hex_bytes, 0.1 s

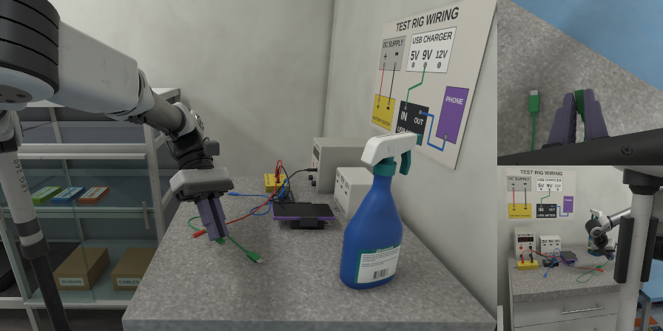R -58 292 456, 33 75 -57, -71 -20 -67, 11. Base. Camera 373, 0 34 94, 100 0 0

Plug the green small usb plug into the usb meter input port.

7CD87475A84F818647FED800800800
